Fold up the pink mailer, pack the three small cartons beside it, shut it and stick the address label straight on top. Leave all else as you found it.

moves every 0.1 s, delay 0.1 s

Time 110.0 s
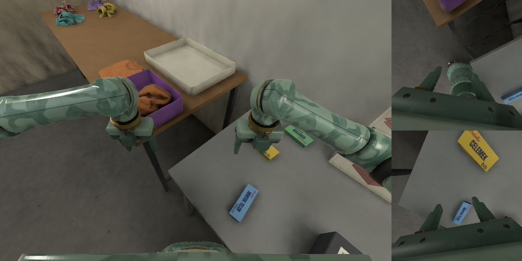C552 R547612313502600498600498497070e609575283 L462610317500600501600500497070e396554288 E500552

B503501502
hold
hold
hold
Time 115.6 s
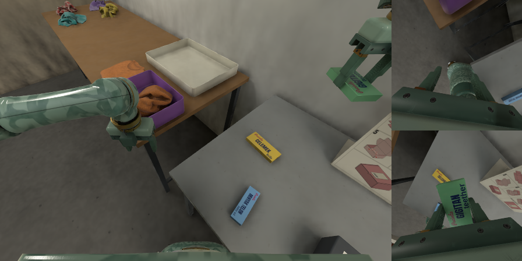C552 R599559330500600499600500500054e632528271 L462610317500600501600500497070e396554289 E500552

R500499500
hold
B498498494
B495495482
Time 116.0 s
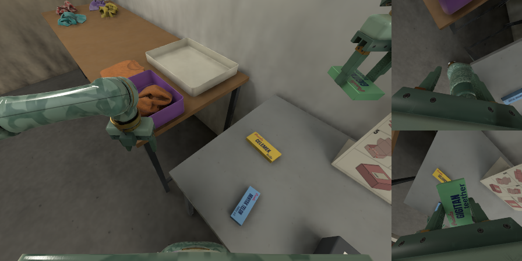C552 R598558329500600499600500499054e632527270 L462610317500600501600500497070e395554288 E500552

B491491469
B487488458
B484485448
B481482439
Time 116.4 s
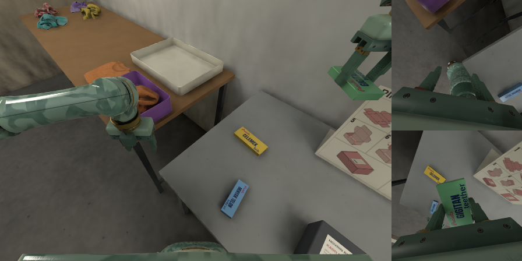C552 R598559329500600498600500499054e632527270 L462610317500600501600500497070e396554288 E500552

B479481432
B478480428
B477479426
B476479426
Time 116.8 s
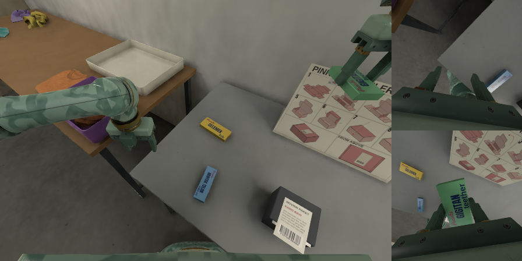C552 R598559329500600499600500499054e632527270 L462610317500600501600500497070e395554288 E500552

B477480429
B479481434
B481483440
B485486450
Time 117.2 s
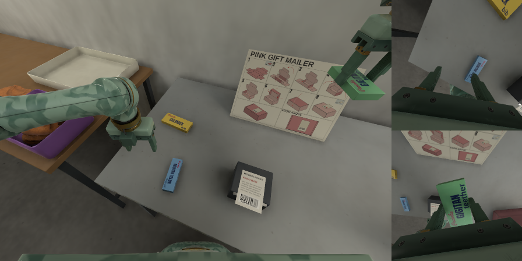C552 R598558329500600499600500499054e632527270 L462610317500600501600500497070e395554289 E500552

B488488460
B491491471
B495495484
B499498493
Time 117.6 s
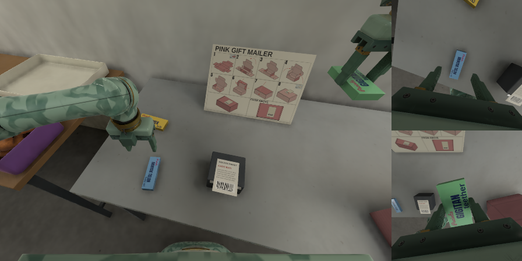C552 R598559329500600499600500499054e631527270 L462610317500600501600501497070e395554289 E500552

B500496489
B499491478
B498485466
B497481455
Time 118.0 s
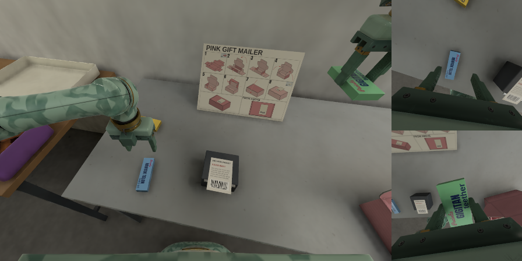C552 R599558329500600498600500499054e633527270 L462610317500600501600500497070e397554288 E500552

B496477444
B495474437
B494471431
B494470428
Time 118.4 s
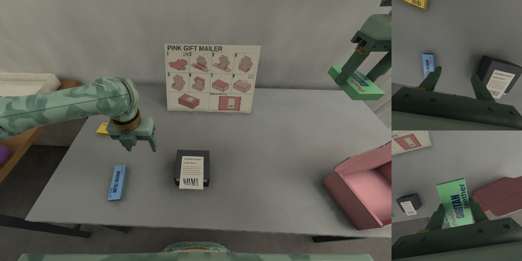C552 R599558329500600498600500499054e632527270 L462610317500600501600500497070e396554288 E500552

B494470426
B494470427
B494471431
B495473436
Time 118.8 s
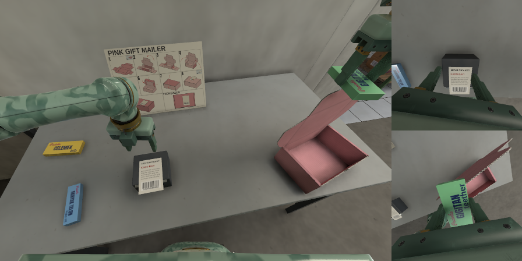C552 R598558329500600499600500499054e632527270 L462610317500600501600500497070e396554288 E500552

B496476443
B497480453
B498485464
B498490475
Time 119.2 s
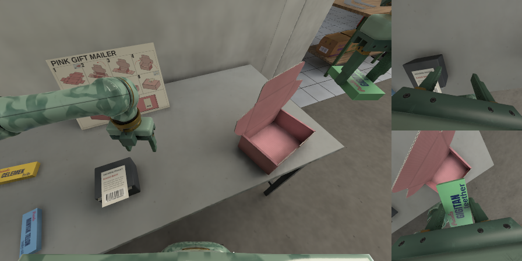C552 R598559329499600499600501499054e631527270 L462610317499600501600501497070e395554288 E500552

B499495488
hold
hold
hold
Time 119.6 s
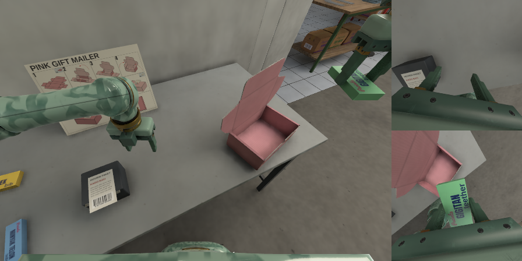C552 R598559329500600499600500499054e632527270 L462610317500600501600500497070e395554289 E500552

hold
R496511502500487500500
R491523506500475500500
R490526508500472500500
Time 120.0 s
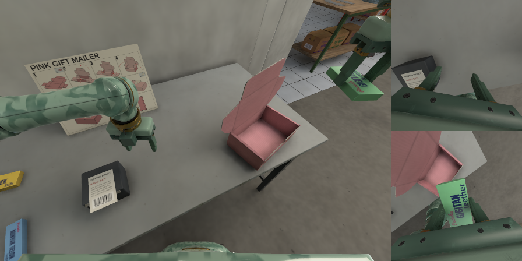C552 R598561330500600498600500508054e631528271 L462610317500600501600500497070e395554289 E500552

R491526507500471500500
R490526506501470500500
R490526507501471500500
R490526507500471500500
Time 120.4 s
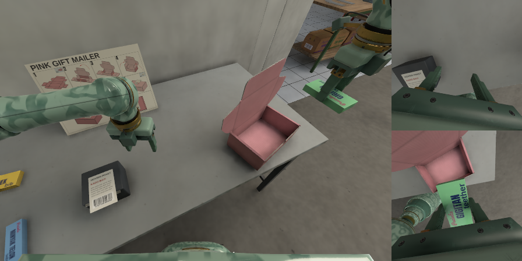C552 R593573333500600498586501551054e630537275 L462610317500600501600500497070e395554288 E500552

R490526507500471500500
R490526507500471501500
R490526507501471500500e491526506
R491526507501471500500e490528505
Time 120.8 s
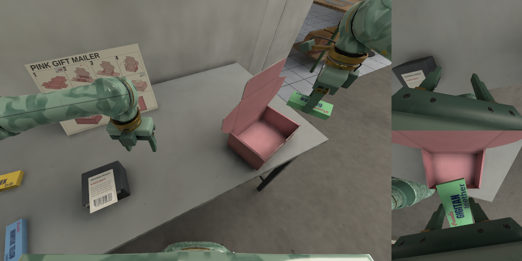C552 R589585336500600498555502584054e626547278 L462610317500600501600500497070e395554288 E500552

R491526507500471500500
R490526507500471500500
R490526507501471500500
R490526507501471500500
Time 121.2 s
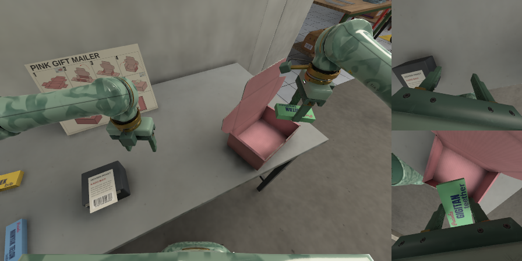C552 R584597340500600498513502599054e621558281 L462610317500600501600500497070e395554288 E500552

R490526507501471500500
R490526507501471500500
R490526507500470500500
R490526507500471500500
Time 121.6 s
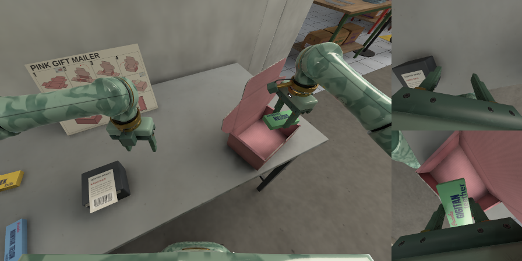C552 R580609343500600499468501595054e615568282 L462610317500600501600500497070e395554288 E500552

R491524506501473500500
R495514504501483500500
hold
hold
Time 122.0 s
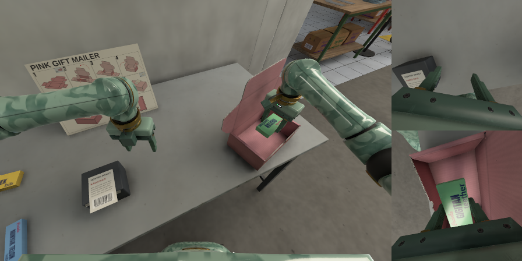C552 R577619346500600498435501576054e609576283 L462610317500600501600500497070e396554288 E500552

hold
hold
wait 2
R500498499
hold
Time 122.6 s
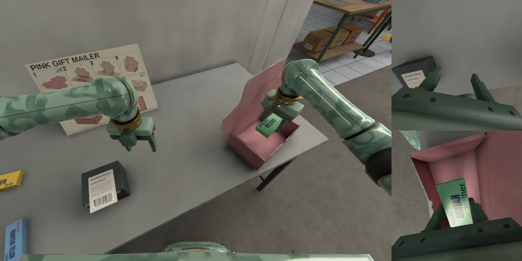C552 R577619346500600499435501576054e609576283 L462610317500600501600500497070e395554288 E500552

hold
hold
R500514500500499500500
R499528501e490518494
R499534501
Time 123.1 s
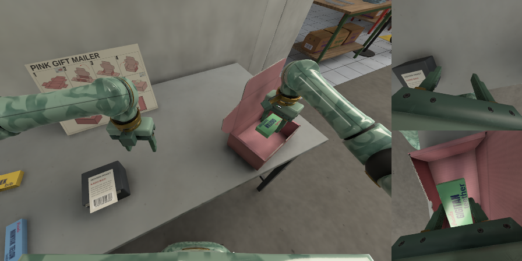C552 R577621346500600499435501576054e608577282 L462610317500600501600500497070e396554288 E500552

R500535500
R500533499
R500530499
R500523499
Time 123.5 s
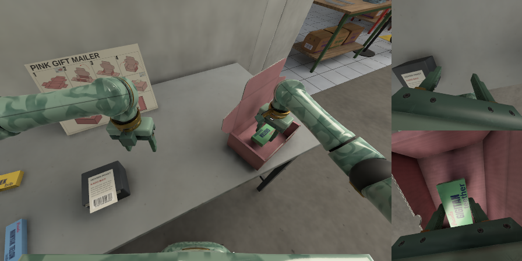C552 R577636346500600498434501575054e603584280 L462610317500600501600500497070e395554288 E500552

R500514500501500500512
R499507500
R499500500
R500489499
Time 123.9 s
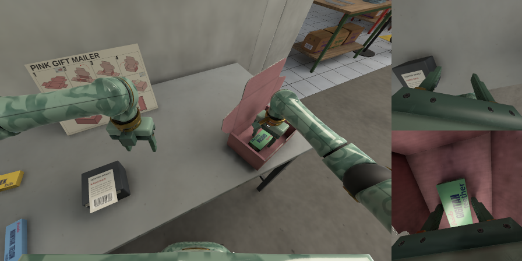C552 R576644346500600499434501575066e602587279 L462610317500600501600500497070e395554288 E500552

R500479499
R500467500
R500459500
R500452500
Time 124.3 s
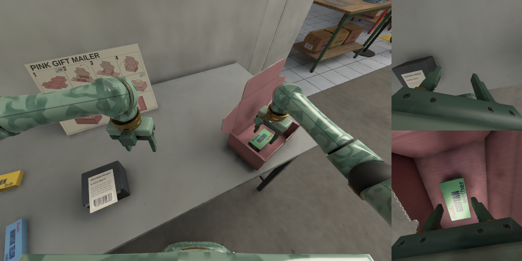C552 R576635346500600500434500575066e604584280 L462610317500600501600500497070e395554288 E500552

R501453499
R501471499
R500490500
hold
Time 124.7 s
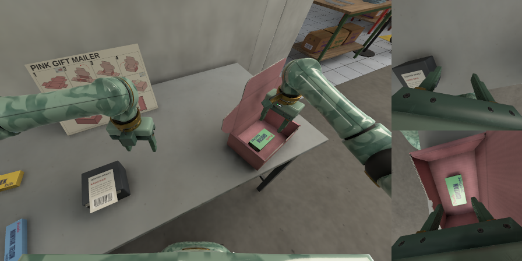C552 R577617346500600500434500575066e609576283 L462610317500600501600500497070e396554289 E500552

hold
L475501496499506501516
L450503492498512501500
L441504490498514501500
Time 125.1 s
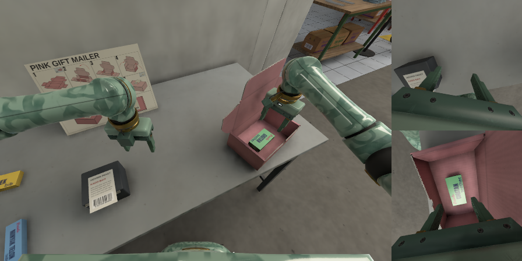C552 R576617346500600499434501576066e608575283 L457610316499600500600501493078e392554286 E500552

L442505491498514502500
L443504492498514502500
L443504491498514502500
L443504491498514502500
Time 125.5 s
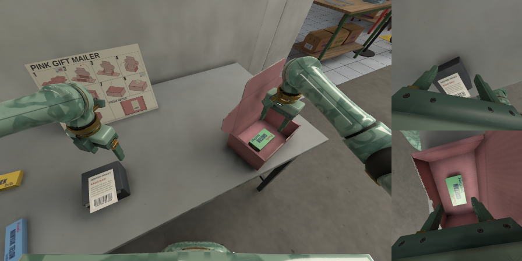C552 R577617346500600499434501576066e608575283 L432612313497600498596502472086e378551268 E500552

L442504491498514502500
L442504491498515502500
L443504491498515502500
L443504492498514502500
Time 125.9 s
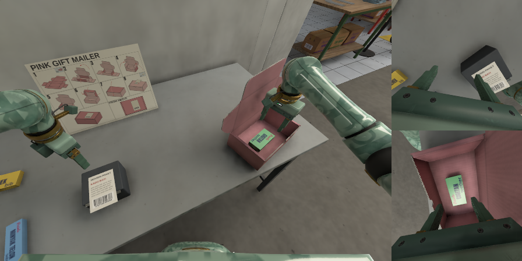C552 R577617346500600499434501576066e608575283 L406614309494600496587503451086e370547251 E500552

L442504492498514502500
L443503492499514501500
L443503491499514501500
L443504491498514502500
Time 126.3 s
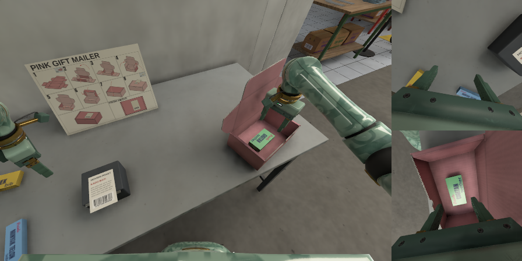C552 R577617346500600499434501576066e608575283 L380616305492600495575503434086e367542241 E500552

L443504492498514502500
L443504492499515502500
L442504492499515502500
L444504492498514502500
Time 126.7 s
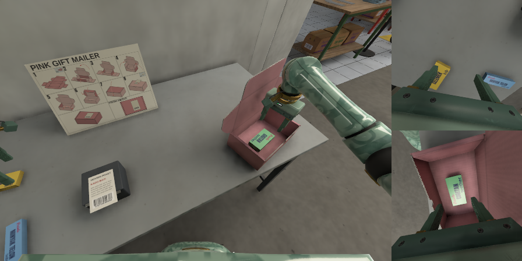C552 R577617346500600499434501576066e608575283 L355618302489599494558502419086e367540237 E500552

L444504492498514502500
L443504493499515502500
L447504493499514502500
L468502496499508502500
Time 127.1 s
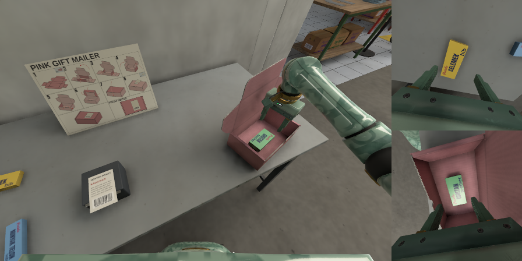C552 R577617346500600499434501576066e608575283 L329620298486599495539501408086e367542240 E500552

hold
L501500501
L501500500
L502504501500500500494
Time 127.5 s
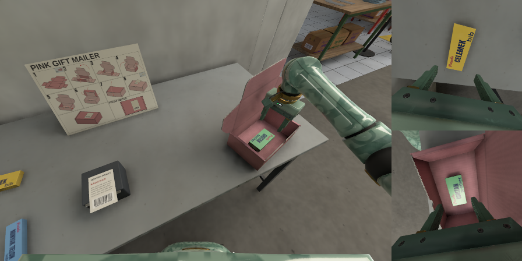C552 R577617346500600499434501576066e608575283 L321620297484599495532500405086e368544242 E500552

L510522506
L517540509
L513538507
L506527503e504510511
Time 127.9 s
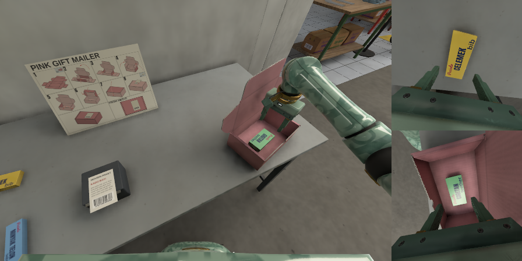C552 R577617346500600499434501576066e608575283 L325630300484599495532500405080e369548246 E500552

L503521501
L501518501501501500460
L500511499500500500460
L500504499500500500460
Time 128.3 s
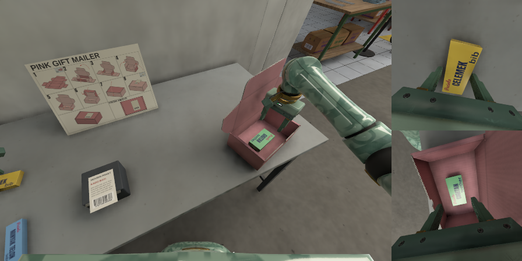C552 R577617346500600499434501576066e608575283 L326641301484599495532501405057e371553250 E500552

L500504500500500500490
L500503500500500500490
L500497500500500500490
L500488500
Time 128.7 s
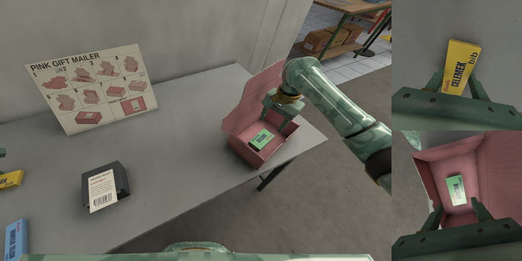C552 R576617346500600499434501576066e608575283 L326641301484599495532501405056e371553250 E500552

L500471499
L501458499
L501454499
L500457500
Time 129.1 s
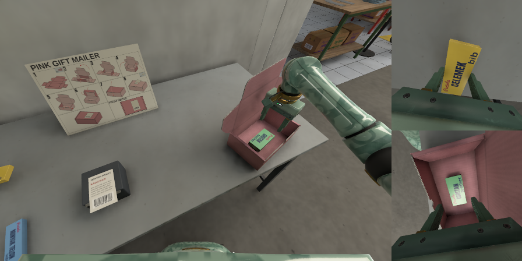C552 R577617346500600499434501576066e608575283 L326627301483599495532501405056e369547245 E500552

L500473499
hold
hold
hold
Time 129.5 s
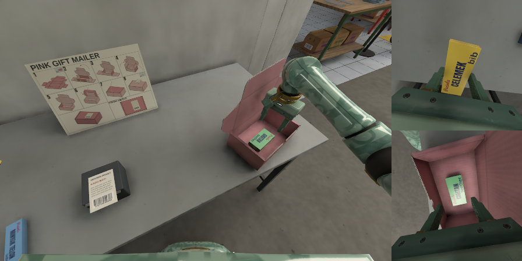C552 R577617346500600499434501576066e608575283 L327618300484599495532501405056e368543241 E500552

R489498487500511500500 L520498493501489499500
R478497475500523500500 L541498486503477498500
R474496470500528500500e507499495 L548497482504473498500
R474496471500528500500 L548498483503473497500
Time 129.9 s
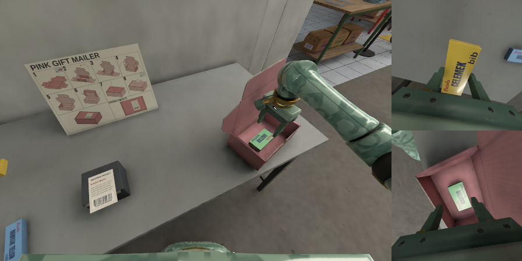C552 R570616339500600499453501588066e611575282 L338618297486599495553503415056e367540236 E500552

R474496472500528500500 L547499484503474496500
R473496472499528500500 L548498484503473496500
R473496472499528501500 L548497483503473497500
R473496472500528501500 L548498484503473497500e501491483
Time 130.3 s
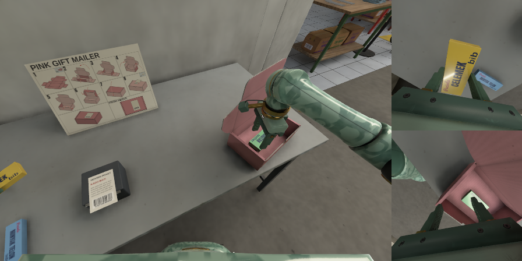C552 R559615327501600499494501600066e613572281 L359617289492600495582504443056e367533227 E500552

R472496476500528500500e493495508 L548498484503473497500
R469496481499528500500e488497514 L548498484503473497500
R465497487499527501500 L548499484503473497500
R463497493500527501500 L544498486503475497500
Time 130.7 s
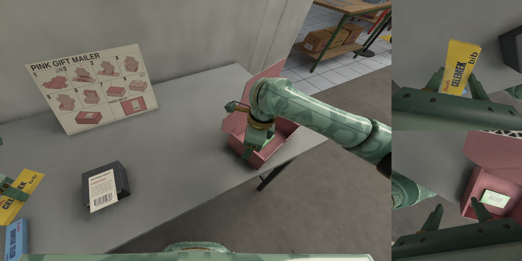C552 R545613317501600499537501593066e610570285 L380616282497600498598503481056e367530221 E500552

R461498498500528500500 L527498491502485497500
R459498503500528500500 L509499497501495498500
R457498505500527501500e464496519
R457498505500527501500e463497516 L500500500
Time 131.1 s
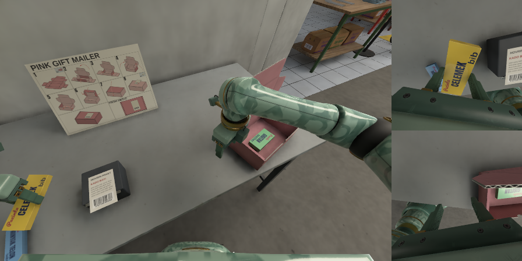C552 R528613317501600499572500569066e598566295 L389616279500600500600500500056e368528219 E500552

R458498504500528501500e462494515
R458498504500528501500e462492513
R457498505501527501500e461492511
R457497505501527501500e460492508
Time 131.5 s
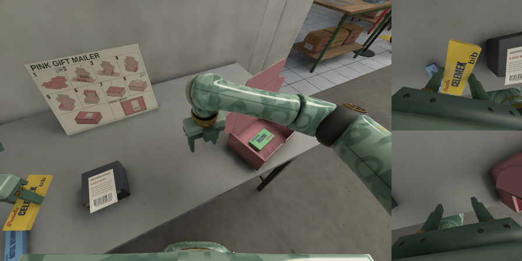C552 R509612319501600499594500533066e581564302 L389616279500600500600500500056e368528219 E500552

R458498505500528501500e460493505
R458498505500528501500e458492503
R458498505501527500500e458492500
R461498505501525500500
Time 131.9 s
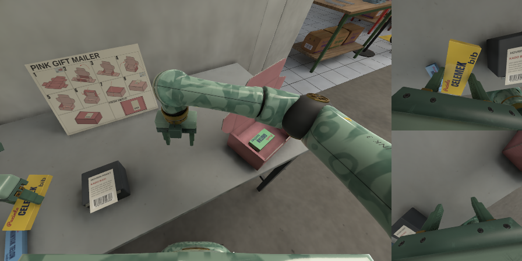C552 R490612322501600499600499491066e562560304 L389616279500600500600500500056e368528219 E500552

R476498502501516501500
R492499500
hold
hold
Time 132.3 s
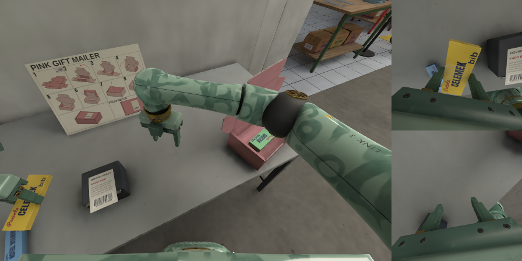C552 R481611323501600499596499471066e551557304 L389616279500600500600500500056e368528219 E500552

hold
hold
B500500502
B500502509
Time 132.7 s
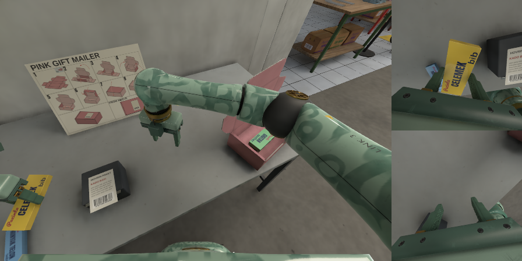C552 R481611323500600500596500472066e551557304 L389616279500600500600500500056e368528219 E500552

B500505520
B499508530
B499510539
B499512548
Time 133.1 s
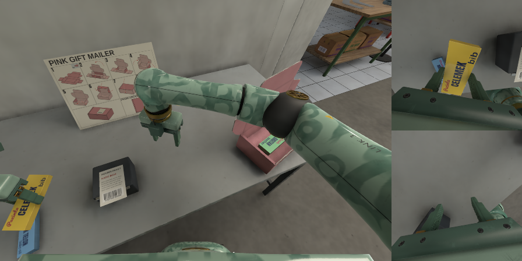C552 R481611323500600499596500472066e553557303 L389616279500600500600500500056e369528220 E500552

B499515557
B499517564
B498517569
B498518573
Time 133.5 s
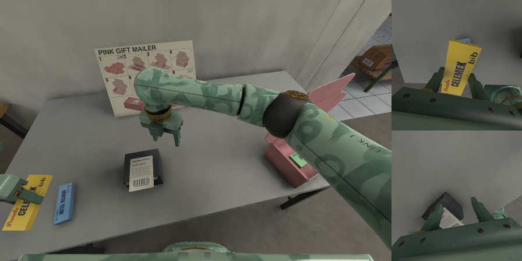C552 R481611323500600499596500472066e554557302 L389616279500600500600500500056e369528222 E500552

B498520576
B498520577
B498520578
B498520576
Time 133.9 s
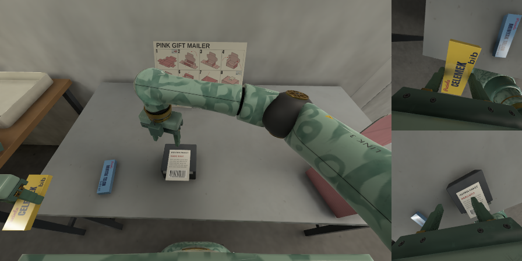C552 R481611323500600499596499472066e555557302 L389616279500600500600500500056e370528222 E500552

L501499499 B498519573
B498517569
B498516563
B499514555
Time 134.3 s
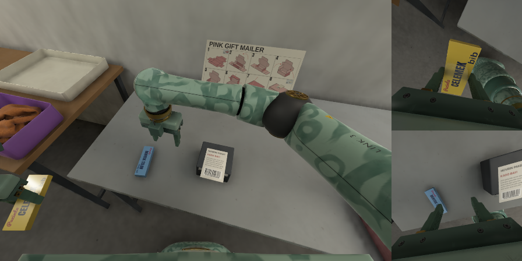C552 R481611323500600499596499472066e554557303 L389616279500600501600500500056e369528222 E500552

B499512547
B499510539
B500507529
B500505519
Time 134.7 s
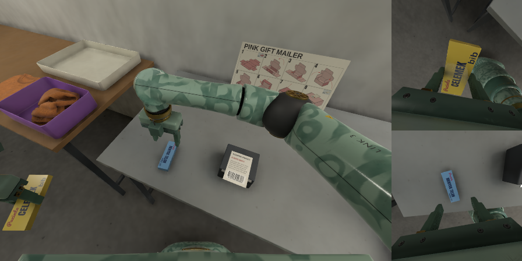C552 R481611323501600500596499472066e553557303 L389616279500600501600500500056e369528220 E500552

B500503509
hold
hold
R503523500500500500503
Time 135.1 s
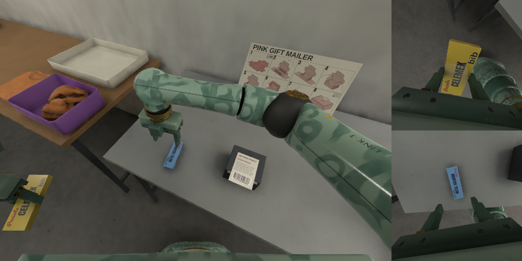C552 R481611323500600500596500472066e551557304 L389616279500600500600500500056e368528218 E500552

R505543499
R504531499
R501509500
hold
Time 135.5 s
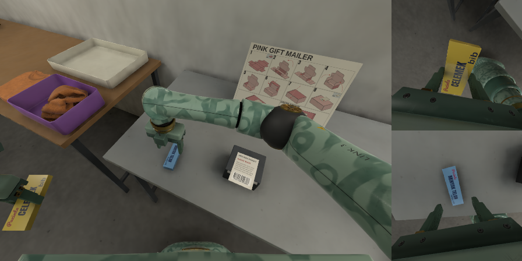C552 R483623323500600499596499472069e551565301 L389616279500600500600500500056e368528218 E500552

R500500499
hold
hold
hold
hold
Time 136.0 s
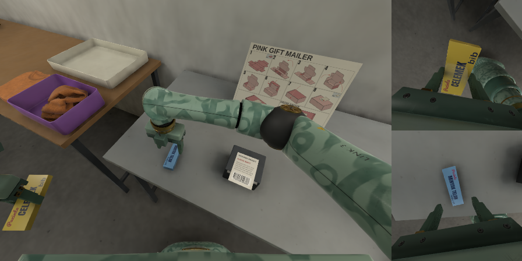C552 R483623323500600500596499472069e551565302 L389616279500600500600500500056e368528219 E500552

hold
R499500500
hold
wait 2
R502522509499500500492
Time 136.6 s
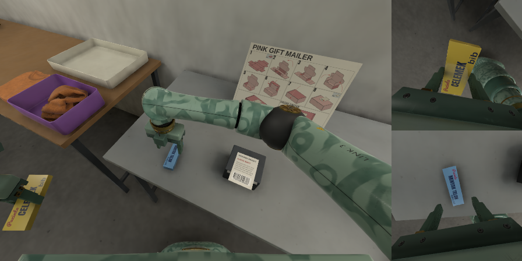C552 R482624323500600500596499472069e551565301 L389616279500600500600500500056e368528218 E500552

R503543517
R502539513
R501527506
R501522502
